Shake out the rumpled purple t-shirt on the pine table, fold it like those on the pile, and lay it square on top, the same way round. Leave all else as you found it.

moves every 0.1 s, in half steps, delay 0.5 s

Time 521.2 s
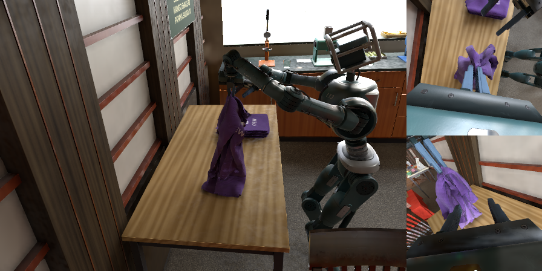C528 R535649642427534441437500578061e619659728 L525636610499591541597511479008e579621547

R536502503 L505500497497530513500
R534502502 L504500495497530513500
R534502502500498500500 L504502495499530512500
R536502503 L504502495499528512500
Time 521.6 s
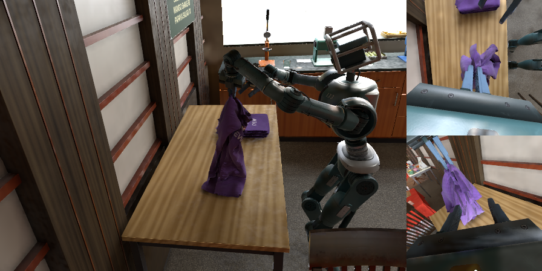C528 R544649643427534440436500577061e623660732 L526637609500592540588519457007e578622546

R534500502501498498500 L505500497499526512500
R520500500 L504500498499516507500
L500500500500506503500
hold
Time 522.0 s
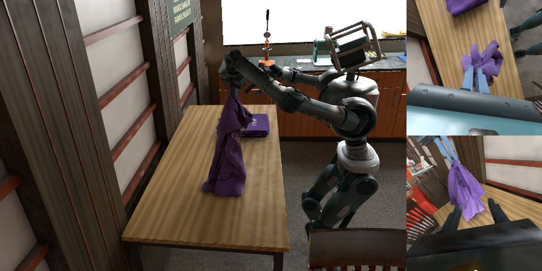C528 R552649643428534439435500576061e628660735 L527637608499592538574526438007e579621545

hold
hold
hold
hold
